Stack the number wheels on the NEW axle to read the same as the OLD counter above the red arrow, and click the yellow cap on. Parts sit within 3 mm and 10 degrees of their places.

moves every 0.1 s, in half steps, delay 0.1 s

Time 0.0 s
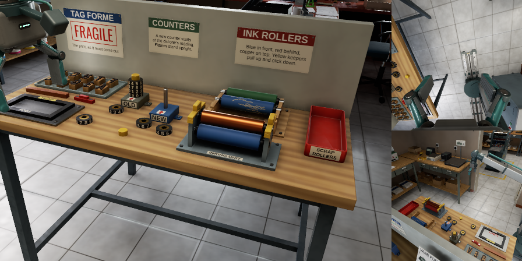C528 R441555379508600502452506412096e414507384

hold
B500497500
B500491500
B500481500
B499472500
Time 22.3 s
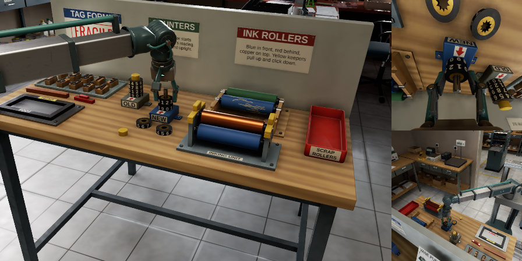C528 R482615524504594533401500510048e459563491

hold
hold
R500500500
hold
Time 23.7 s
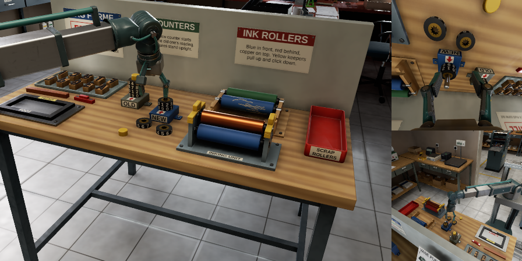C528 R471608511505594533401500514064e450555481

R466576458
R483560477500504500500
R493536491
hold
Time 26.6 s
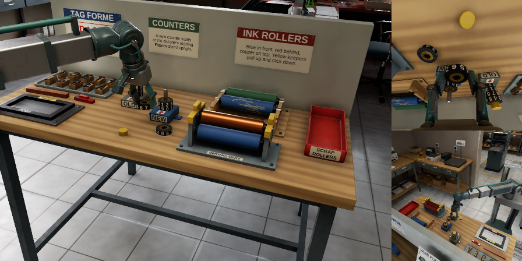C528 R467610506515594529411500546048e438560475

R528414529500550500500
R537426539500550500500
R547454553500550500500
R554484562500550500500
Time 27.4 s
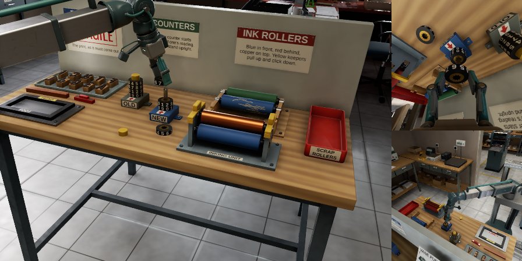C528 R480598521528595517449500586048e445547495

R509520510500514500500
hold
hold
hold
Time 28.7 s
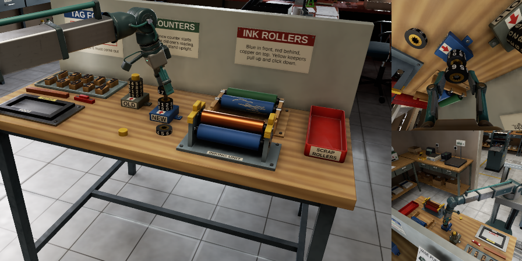C528 R482607523530594514457500590048e446556499

R500528500500500500516
hold
R500504500
hold
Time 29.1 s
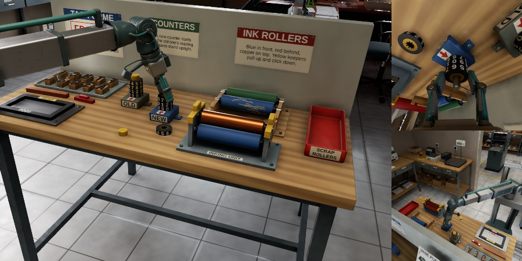C528 R482613523530594514457500590049e446561499

hold
hold
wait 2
R500484500
R500466494
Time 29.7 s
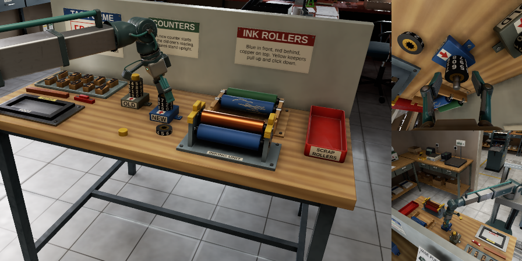C528 R482613523530594514457500590064e446561499

R501442475
R499432451
R499454421
R500492400
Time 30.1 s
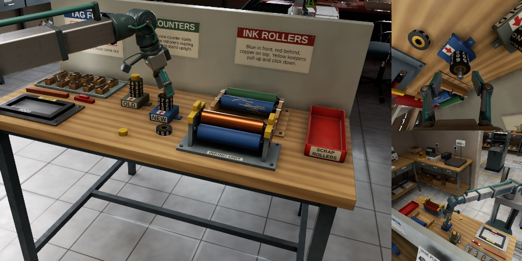C528 R482605520530594514457500590064e446554496

R501536392
R501564398
R499578419
R499578438
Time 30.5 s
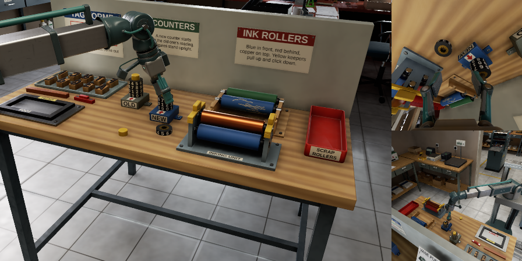C528 R482607503530594514457500590064e444556481

R499566461
R499550478
R501528492
hold
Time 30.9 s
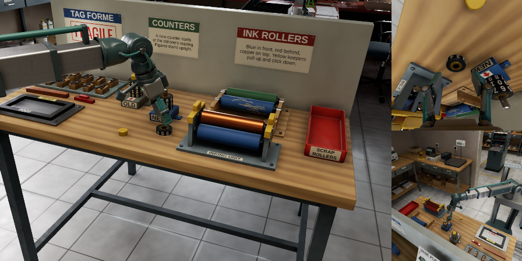C528 R482619495530594514457500590064e444566473

hold
hold
R503514503
R505528504
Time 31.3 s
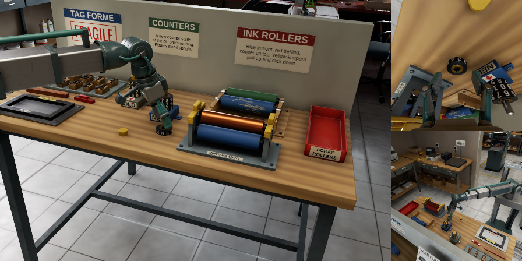C528 R482621494530594514457500590064e444568473

R505540504
R503538503
R502526501
hold
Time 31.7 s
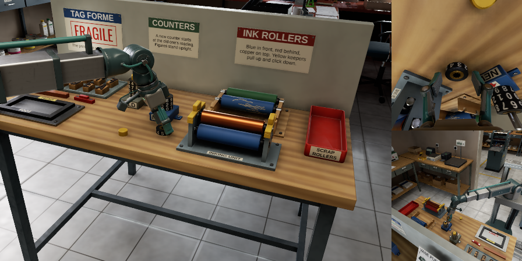C528 R482627495530594514457500590064e444572474

hold
R500500500500500500460
R500500500500500500460
R500500500500500500460
hold
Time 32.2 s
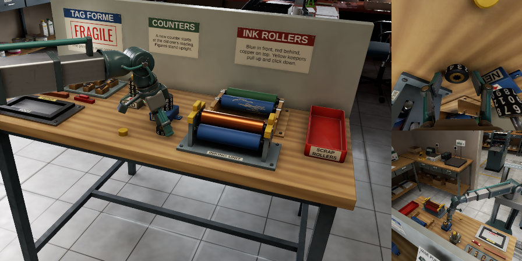C528 R483628495530594514457500590063e445574474

R500500500500500500460
R500500500500500500490
R500500500500500500490
R500500500500500500490
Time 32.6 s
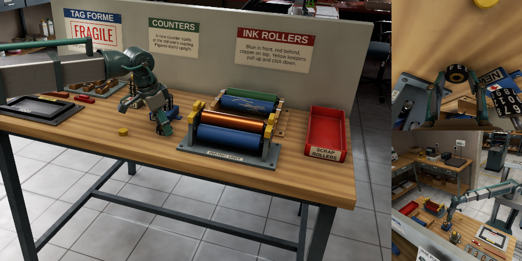C528 R483628495530594514457500590049e445574474

R499498502
R499484502500496500500
R499466504500492500500
R500436513500484500500
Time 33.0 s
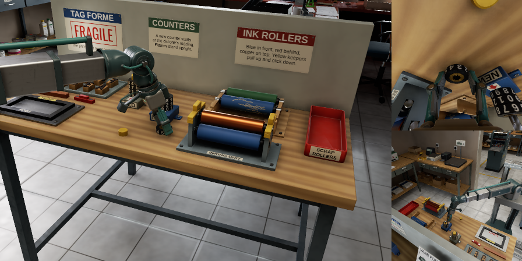C528 R483626495530594514456500590048e445573474

R499412525502476501500
R498398546502470501500
R498398563500468500500
R498410582500468500500
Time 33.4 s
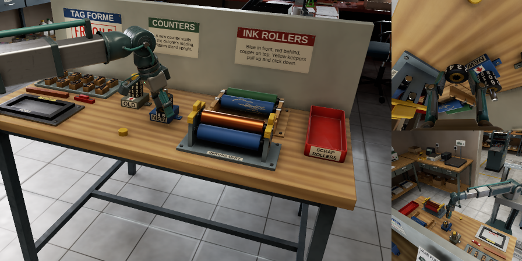C528 R482612500527594519444500583048e446562475

R500426596500468500500
R499450597500472500500
R498472593500474500500
R498496570500480500500
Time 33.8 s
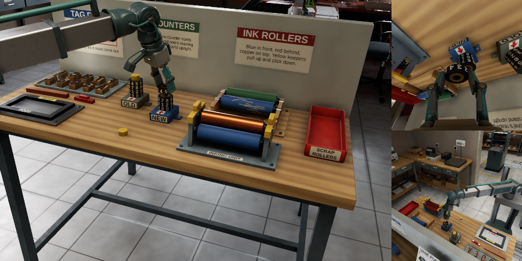C528 R482600515523595523430500571048e448550486

R499510544503486499500
R499514521
hold
R499504502500498500500
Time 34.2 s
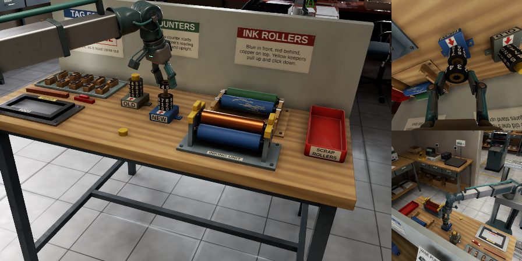C528 R482601523522594525425500566048e450551493

hold
hold
hold
R500502500
R499506502
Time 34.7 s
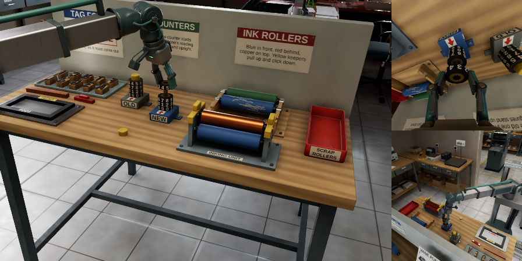C528 R482602523522594525424500565048e450551494

R499510502
R500514500
R500520500
R500526500
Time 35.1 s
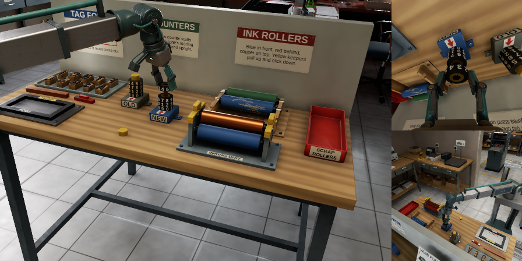C528 R482603523522594525424500565048e450552494

R500528500
R500524500
R500518500
R500512500500500500515
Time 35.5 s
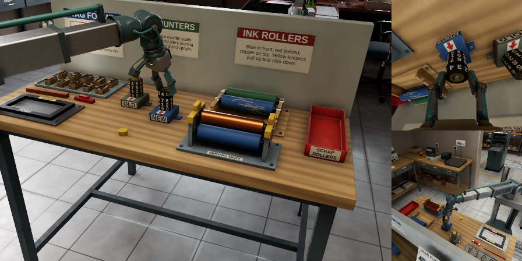C528 R482608523522594525424500565048e450556494

R500508500
hold
hold
hold
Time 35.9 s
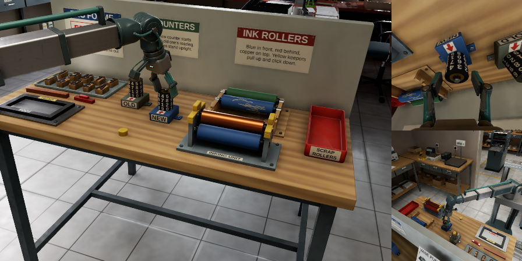C528 R482609523522594525424500565064e450557494

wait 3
R490504488500502500500
R476508472500504500497
R455516448499506502500
R437522426499508502489
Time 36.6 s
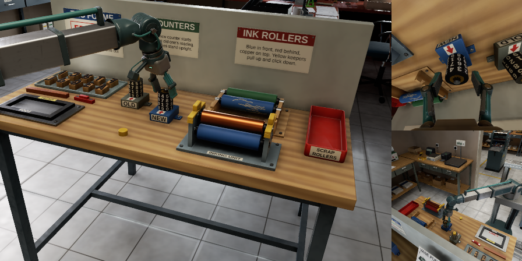C528 R480609522522594525425500566064e448558492

R426528412499510502500
R419530405500512500491
R418530403498512499500
R419530405497512501500
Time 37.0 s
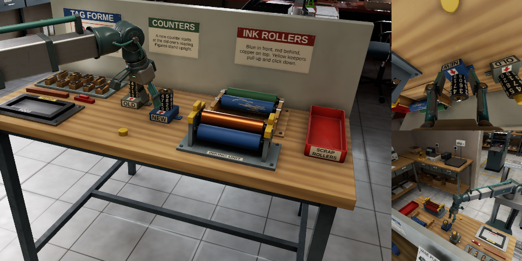C528 R469614508523594524428500570047e436562480

R424528411497510501500
R432526422499510502500
R448520439
R464514457500506500500
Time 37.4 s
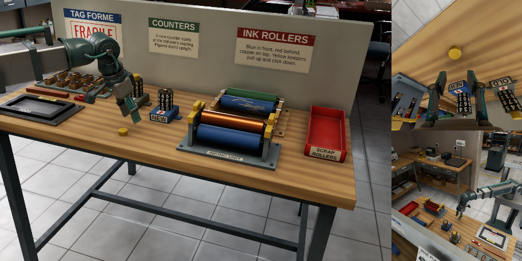C528 R455619492524595521434500575045e420567464

R481508476
hold
hold
hold
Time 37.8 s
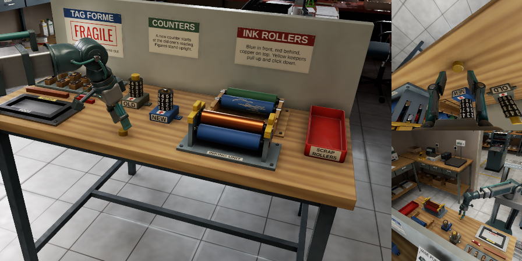C528 R451620487525595521435500576045e417567461

R501514504
R501526509
R501538509
R502536507
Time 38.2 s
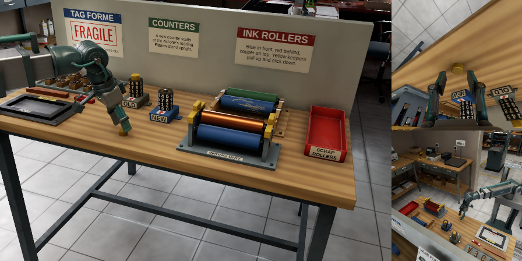C528 R451623488524595521435500576045e417569462

R501526503
hold
hold
R500500500500500500460
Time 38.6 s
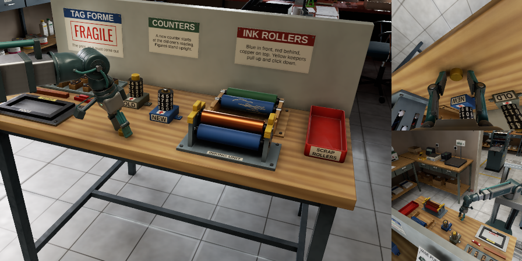C528 R452627489524595521435500576045e417573462

R500498500500500500460
R500498500500500500460
R500500500500500500461
hold
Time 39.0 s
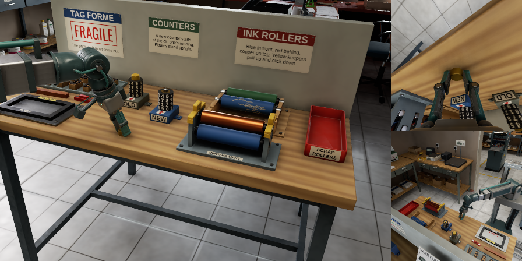C528 R452627489524595521435500576027e417573462

hold
R502498501
R505486504
R511468510
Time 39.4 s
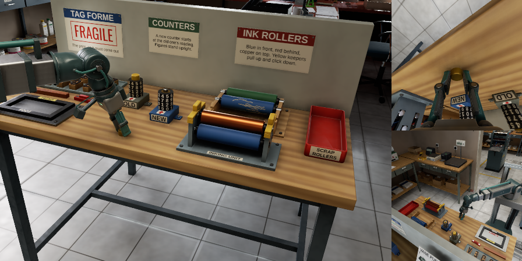C528 R452627489524595521435500576026e417573462

R524446528
R539430546
R554420562
R562420571
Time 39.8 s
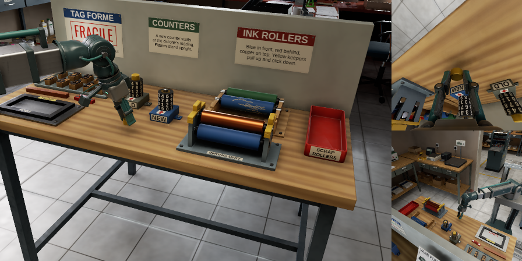C528 R456618494524595521435500576026e421567466

R568424578
R571430581
R574436584
R576444585
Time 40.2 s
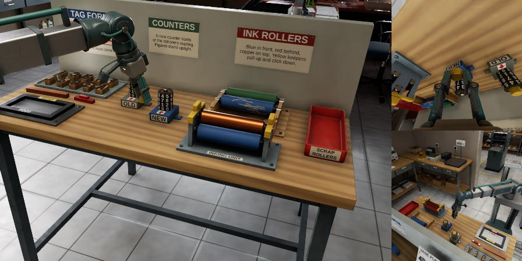C528 R467605507524595521435500576026e432555478

R571460581
R565478572
R547500553
R529516532
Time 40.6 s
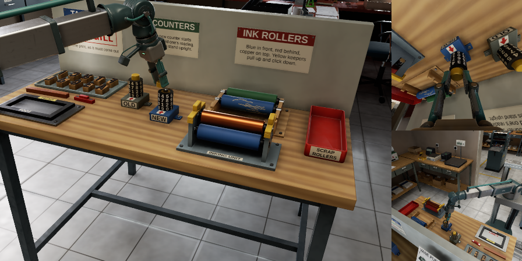C528 R479599520524595521435500576026e445549492

R512516515
hold
R500502500
hold
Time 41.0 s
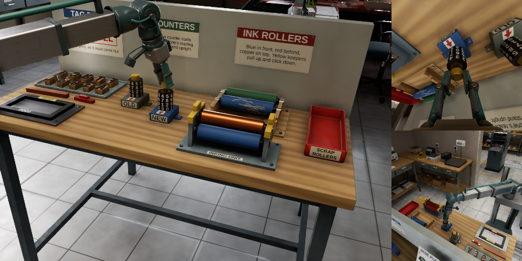C528 R481601523524595521435500576026e448550496

hold
R500504500
R499508502
R499512502
R499516502
R500518500
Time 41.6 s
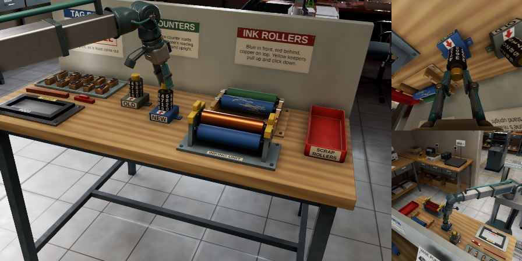C528 R481602523524595521435500576026e448551496

R500520500
R500526500
R500530500
R500532500
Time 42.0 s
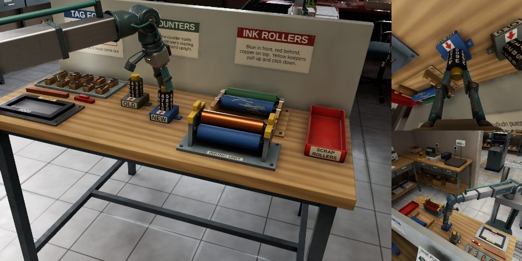C528 R481604523525595521435500576026e448553496

R502534501
hold
hold
hold
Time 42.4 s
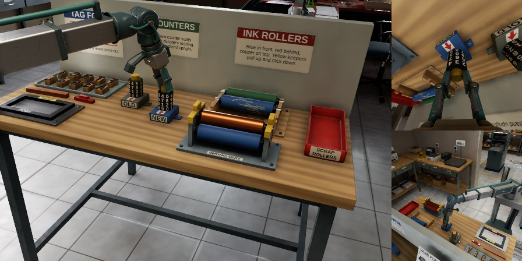C528 R481605523526594522435500576027e448555495

R502514501
R502500501
R502498501
hold
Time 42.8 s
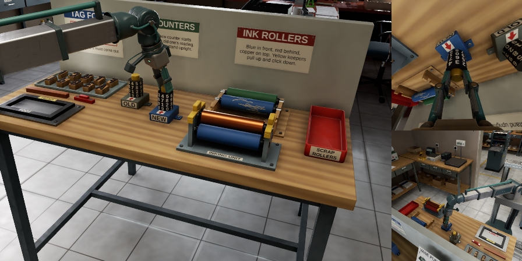C528 R481605523525594521435500576026e448554495

hold
R502498501499500502510
hold
hold
hold
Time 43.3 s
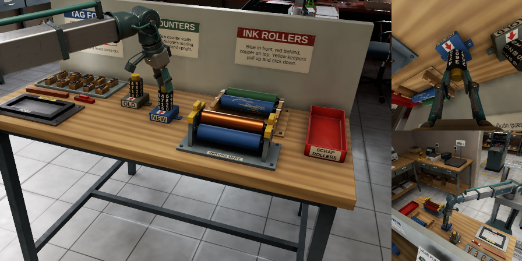C528 R482605523524595521435500576035e449554496

R498496499500500500510
R495482496
R491464490500500500524
R473444475
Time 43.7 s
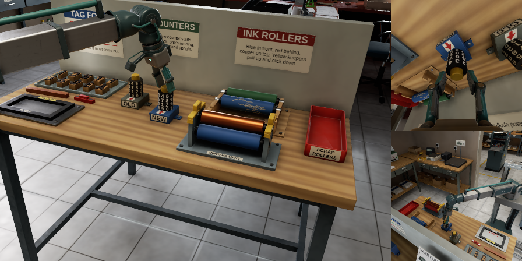C528 R481604523524595521435500576046e448553496

R454432458500500500524
R435436445
R430448441500500500505
R441466451
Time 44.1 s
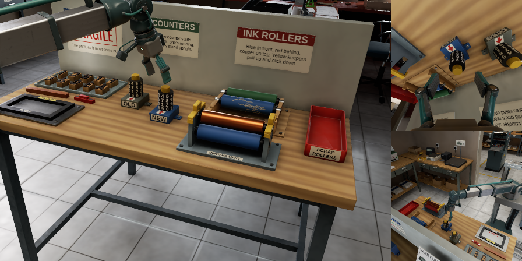C528 R475594517524595521435500576075e442544490

R458478464
R478488479
hold
hold
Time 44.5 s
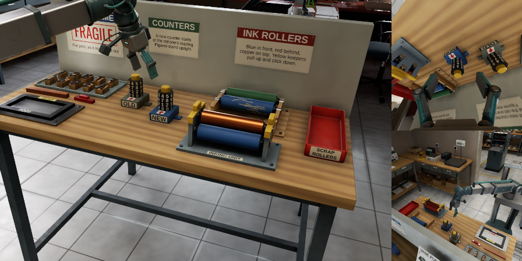C528 R467589510524595521435500576080e434540483

hold
hold
hold
hold
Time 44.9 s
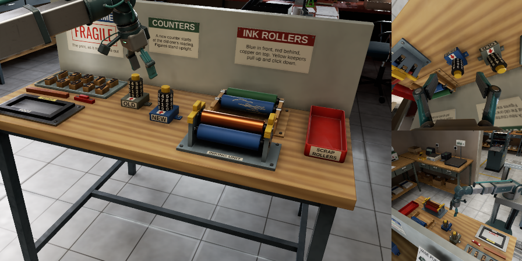C528 R466589510524595521435500576080e434540483

hold
hold
hold
hold
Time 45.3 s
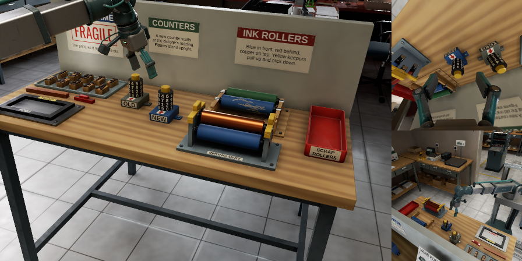C528 R466589510524595521435500576080e434540483

done
